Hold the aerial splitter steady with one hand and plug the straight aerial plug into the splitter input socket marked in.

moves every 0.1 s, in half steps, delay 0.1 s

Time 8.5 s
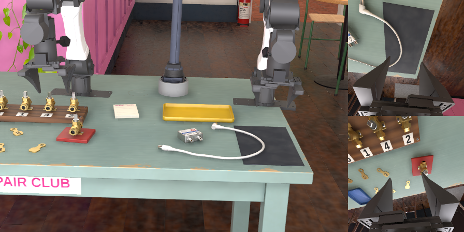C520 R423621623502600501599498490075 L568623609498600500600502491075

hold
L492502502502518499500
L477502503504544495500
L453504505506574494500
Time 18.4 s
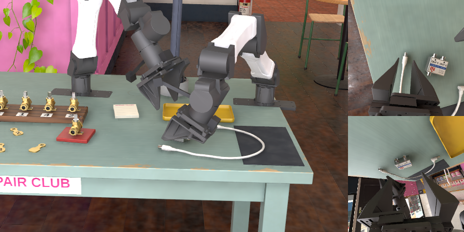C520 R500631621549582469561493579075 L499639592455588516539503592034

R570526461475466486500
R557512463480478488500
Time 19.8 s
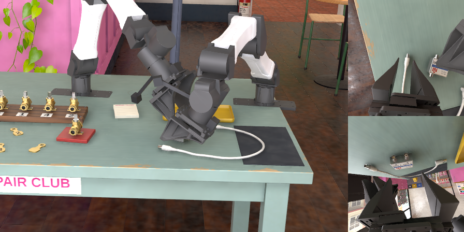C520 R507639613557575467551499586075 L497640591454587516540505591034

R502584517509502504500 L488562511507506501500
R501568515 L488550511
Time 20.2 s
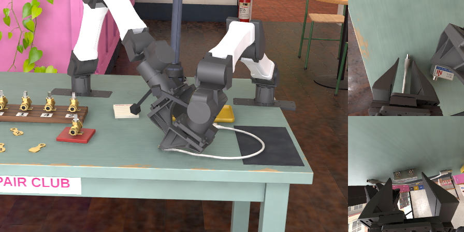C520 R506648614556577469552497586075 L497645592455587518541502591034

L491532509505504502500
hold
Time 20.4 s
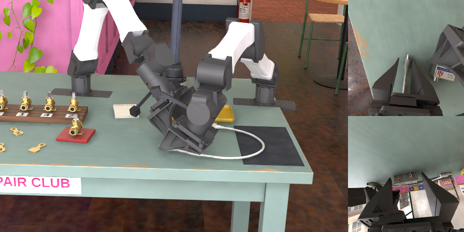C520 R506649614556577469552497586075 L497645592455587518541502591034

hold
hold
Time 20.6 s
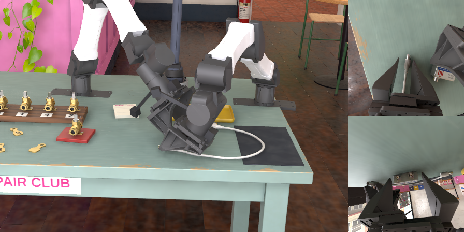C520 R506649614556576468552498586075 L497646592455587518541502591034

hold
hold
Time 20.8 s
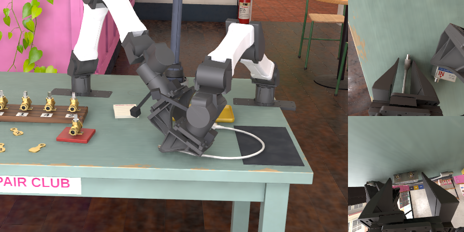C520 R506649614556576468552498586075 L497647592455587519541501591034

L495516512509500500500
L499516516515496499500
L500518518517494498500
L501520520519494497500
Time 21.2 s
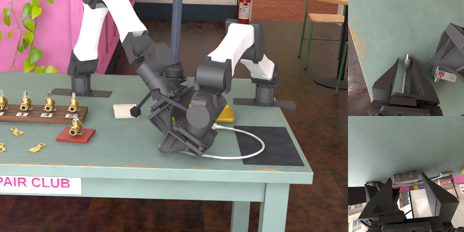C520 R506649614556576468552498586075 L497647592455587519541500591034

L501522520
R500528509505502502460 L500522521517496498466
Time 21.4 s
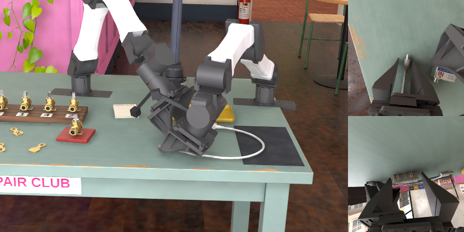C520 R506649614556576468552498586075 L497647592456587520540499592034

R500528509505502502460
R500528509505502502460
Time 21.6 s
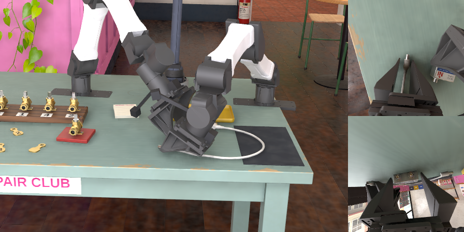C520 R506649614556576468552498586059 L497647592456587520540499592018

R500526509505502502490
R500528509505502502490 L502516517511498499500
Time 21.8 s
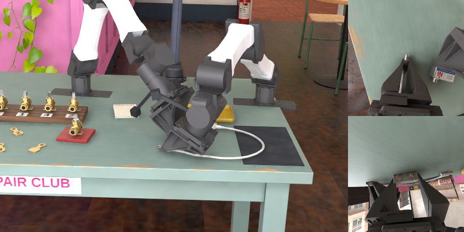C520 R506649614556576468552498586054 L497647593456587520539498592013

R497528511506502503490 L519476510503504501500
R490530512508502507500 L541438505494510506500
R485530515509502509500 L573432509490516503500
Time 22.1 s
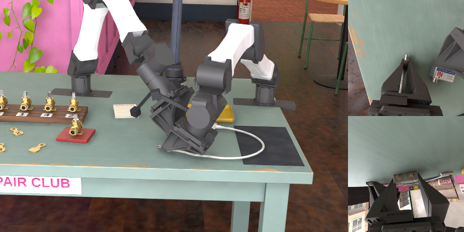C520 R506649614556576468552498586054 L497647592455587520539498592012

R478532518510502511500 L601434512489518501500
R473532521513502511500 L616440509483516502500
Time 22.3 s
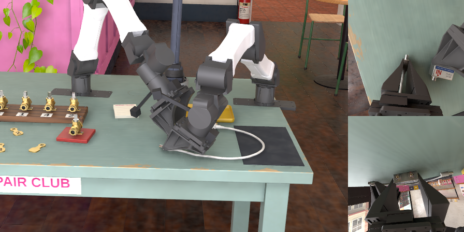C520 R506649614556576468552498586054 L500646593456587521542499591012

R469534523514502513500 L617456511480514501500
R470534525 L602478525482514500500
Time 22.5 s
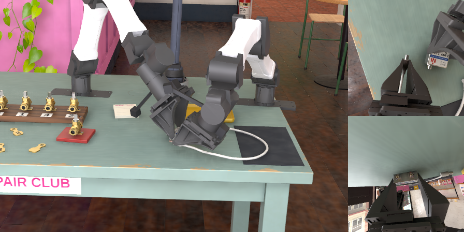C520 R506649614556576468552498586054 L508642593456587520544501590014

L580492537484514499500
L557498540487512500500
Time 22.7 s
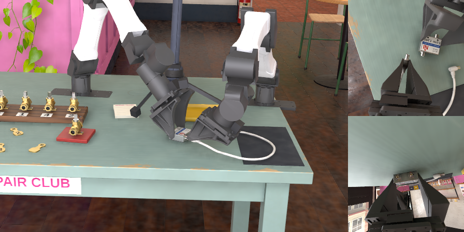C520 R506649613556576468552498585054 L518640596456587521545502589013

L537498535488510499500
L522492520
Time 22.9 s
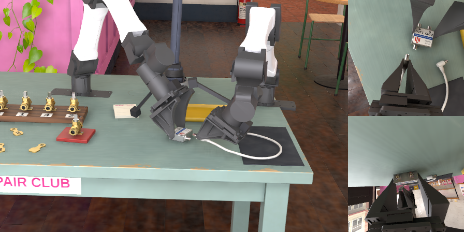C520 R506649613556576468552498585054 L521641599456587522547501588012

hold
hold
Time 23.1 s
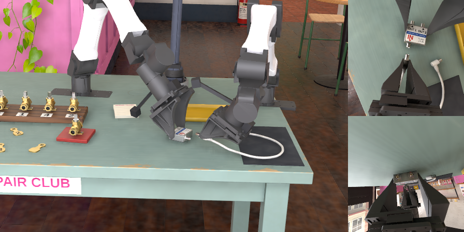C520 R506649613556576468552498585054 L523642603457587524548500587012

hold
hold
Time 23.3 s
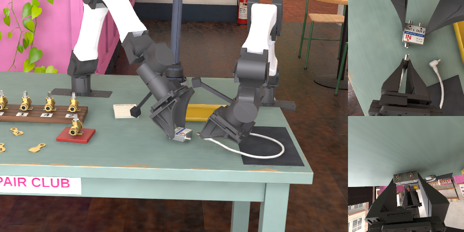C520 R506649613556576468552498585054 L523642603457587523549501587012

hold
hold
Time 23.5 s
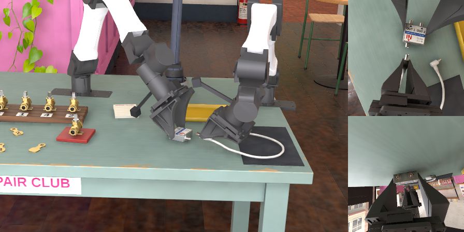C520 R506649613556576468552498585054 L523642603456587522549502587012

L506492486490496498500
L506500481488492499500
L505510484490490498500
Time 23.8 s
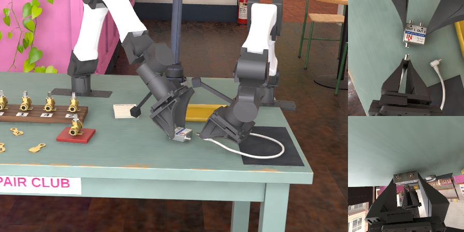C520 R506649613556576468552498585054 L523643602456587522549503587012

L507516487
L508512489
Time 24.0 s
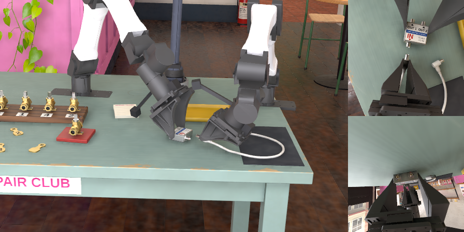C520 R506649613556576468552498585054 L523645603456587521548502588012

L507504487490492498518
L507498487
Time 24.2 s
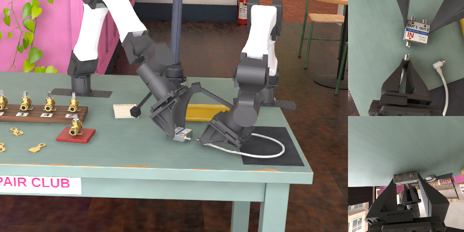C520 R506649613556576468552498585054 L523646603456587521547503588012

hold
hold
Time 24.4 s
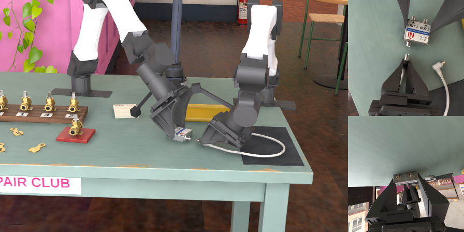C520 R506649613556576468552498585054 L523646603456587520547504588012

hold
hold
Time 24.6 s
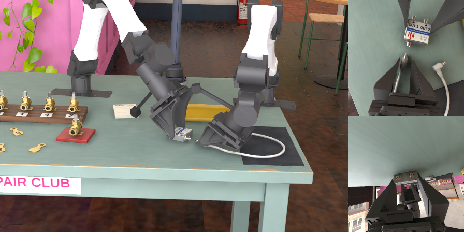C520 R506649613556576468552498585054 L523647603456587520546504589030

L510492488
L511496490494496497500
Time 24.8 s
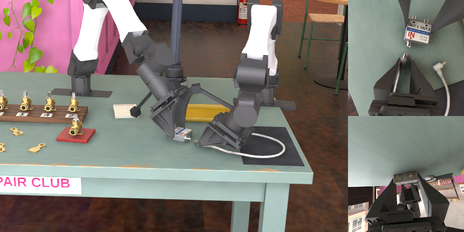C520 R506649613556576468552498585054 L522647603456587520546504589030

L512500489
hold
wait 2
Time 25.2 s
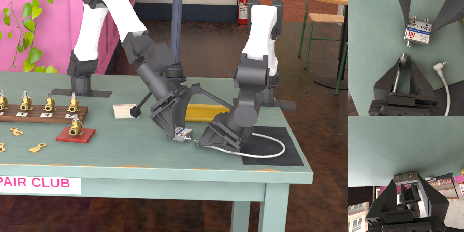C520 R506649613556576468552498585054 L523647602456588519546504589030

L511498492
hold
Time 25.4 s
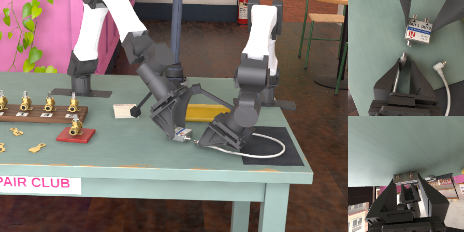C520 R506649613556576468552498585054 L523647602456588519546504589030

L511498492
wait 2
L511498492495496496470
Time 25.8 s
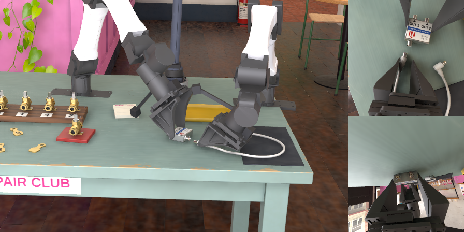C520 R506649613556576468552498585054 L523647602456588519546504589030

hold
hold
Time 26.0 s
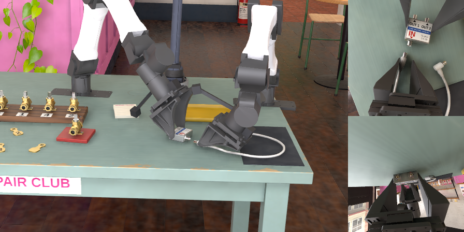C520 R506649613556576468552498585054 L523647602456588519546504589014

hold
L503492494494498497500
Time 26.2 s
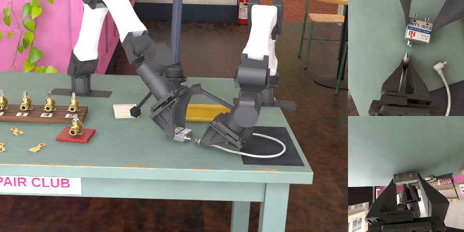C520 R506649613556576468552498585054 L523647602456588519546504589012

L490482498492500497500
L481474503491500500500
L475470504491502500500
L475470504
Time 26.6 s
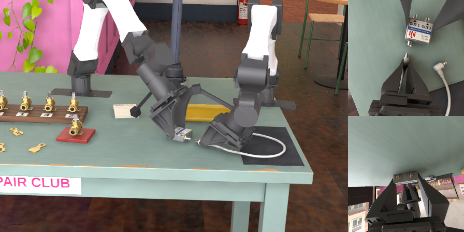C520 R506649613556576468552498585054 L522647603456588519546504589012

L477470503
L484474499
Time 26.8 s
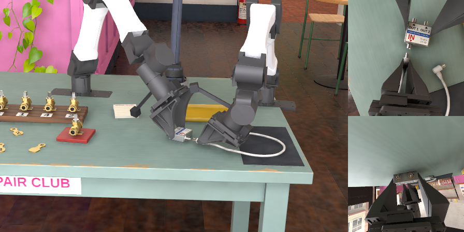C520 R506649613556576468552498585054 L520646603456588519547504588012

L491476496491500500500
hold
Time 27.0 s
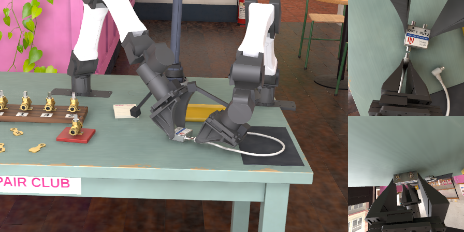C520 R506649613556576468552498585054 L519646604456588519547504588012

L494478494
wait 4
L494480494491500496500
L494480494490500494500
L493480495
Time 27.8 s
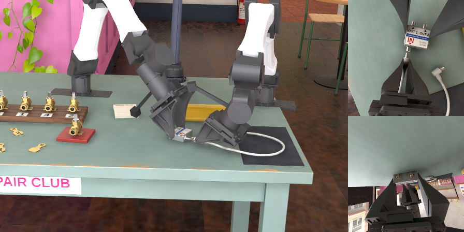C520 R506649613556576468552498585054 L519646604456588519547504588012

L493480495490500494500
L491480496
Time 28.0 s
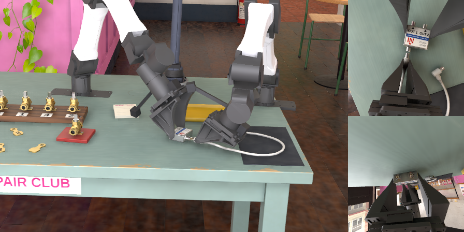C520 R506649613556576468552498585054 L519646604457588519548504588012

L489480497492500497500
L489480497492500497500
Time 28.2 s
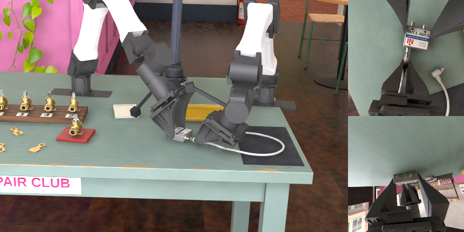C520 R506649613556576468552498585054 L519646604458589519548503588012

L489480497
hold
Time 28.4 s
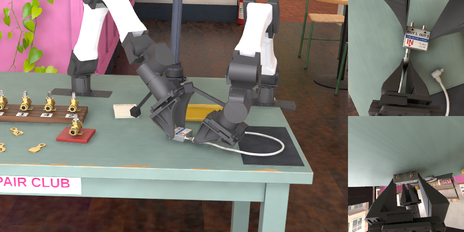C520 R506649613556576468552498585054 L518646605458589519548503588012

hold
hold
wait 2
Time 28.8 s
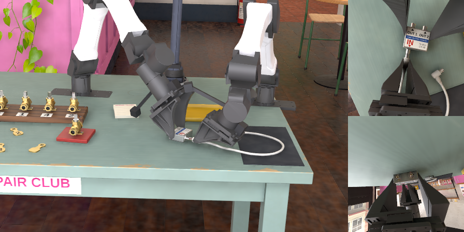C520 R506649613556576468552498585054 L518646605458589519548503588012

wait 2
R493516513506498506500 L475476509497502504500
R512500498498496496500 L459472521502506508500
R533480485490494489500 L444466536507508512500
R550462471481490481500 L433462549511510517500
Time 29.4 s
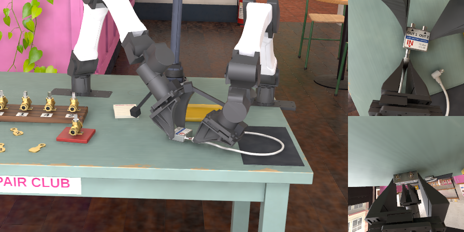C520 R506649614556576468552498586054 L518646605458589520548503588012

R569442459474488473500 L420456563517512523500
R586420448466486466500 L409452575520516525500
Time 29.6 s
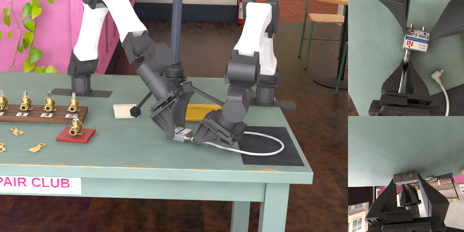C520 R506649614556576468551498586054 L517646605458589520548503588012

R603400439457482457500 L401448586524516528500
R608392434453482455500 L403448585525516530500
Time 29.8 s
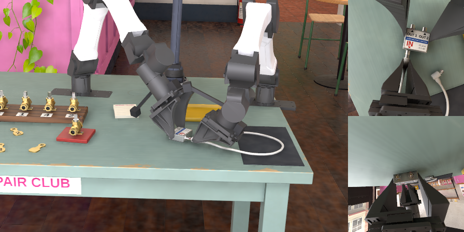C520 R507648614557576468551498586054 L517646606458589521549503587012

R609390433 L404448584
hold
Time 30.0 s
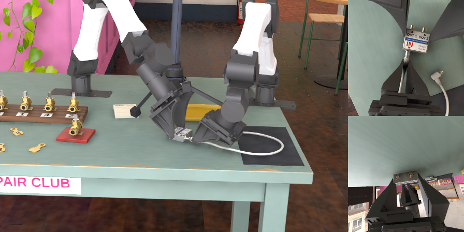C520 R507648614557576468551498586054 L516646606458588521549502587012

hold
R611386432452480453500 L399446592528516531500
R500500500500500500500 L500500500500500500500
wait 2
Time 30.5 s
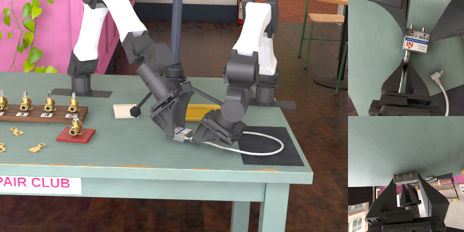C520 R507648614557576468551498586054 L516646606459589521549502587012

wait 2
R510494497498498496500 L489496508502502504500
R527474486490496489500 L469492528509506509500
R546452471481494481500 L446488551517510516500
R565426461472490472500 L425482576526514523500
R585398451463488463500 L406476600536516529500
R602372440453484455500 L389470620544520536500
R616350432445482448500 L376464638551522541500
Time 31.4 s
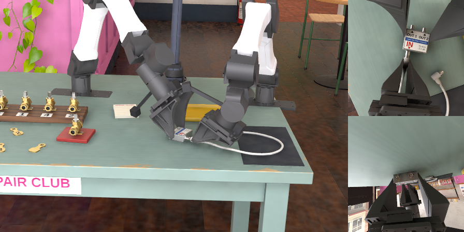C520 R507648614557576468551498586054 L516646606458588521549502587012

R617346431444480446500 L373460641552522543500
R617346429 L377460640555522544500
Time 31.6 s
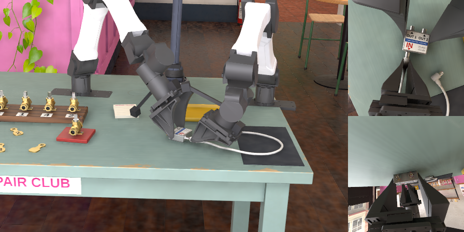C520 R507648614557576468551497586054 L515646607458588522550502587012

hold
L383460634
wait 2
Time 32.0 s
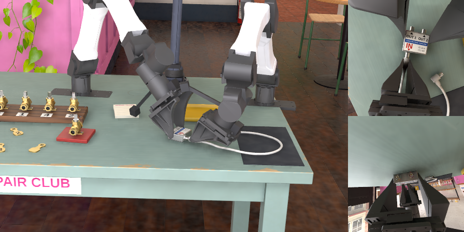C520 R506648614556577468552498586054 L515646607458588522550502587012

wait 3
R599378439453484455500 L400468614546518535500
R579410449463488465500 L416478594536516529500
R559438462475490475500 L435488575527512522500
R538466478485494485500 L453496557519510515500
R515492494497498495500 L471504536512508505500
R493516513506500503500 L490510515504504498500
R470540534516504514500 L509516495495502491500
R452558550526506523500 L525520480490498485500
R449562554528506524500 L528520476489498483500
R453558552526506523500
R469542539519504515500 L516512487492500489500
R484524522511502508500 L503504496494502494500
R501504506503500501500 L493496504497504499500
R514486493494500494500 L485488510501504502500
R515482490 L487488509
R515482490494500494500 L487488509501504502500
hold
L488490507
hold
hold
R512484489494500494521 L488490507499504503524
hold
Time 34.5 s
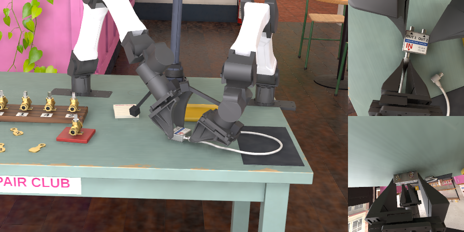C520 R506648614556577468552498586054 L516646606459589521549503587012

hold
hold
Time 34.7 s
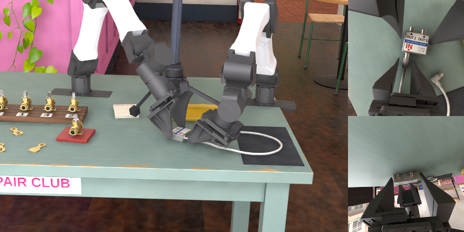C520 R506648614556577468552498585075 L515646607459589521550503587036

R508468494495498496500 L499474507500502500500
R497440499497496495500 L513446511501504497500
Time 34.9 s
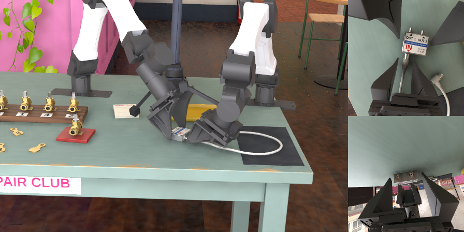C520 R506648614556577468552498585075 L515646607459589521550503587036

R487408505497494495500 L522416511500506496500
R479376511 L527390504496506497500
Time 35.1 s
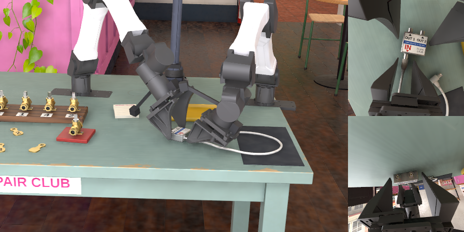C520 R505648614555577469552497585075 L516645607459589523550501587036

R471362518 L528388494495506498500
R459378526495496496500 L533412489498502496500
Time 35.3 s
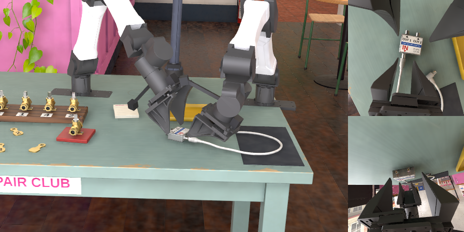C520 R503640616556577469551497586075 L517638607460589523551501586036

R451410535499496498500 L536442488504500495500
R452442537 L537462489504500495500
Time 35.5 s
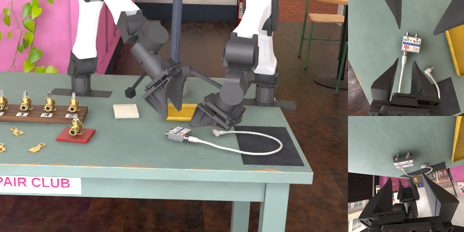C520 R502633616557575467551498586075 L518634605459589522551503586036

R459468533 L530474493
L523488497
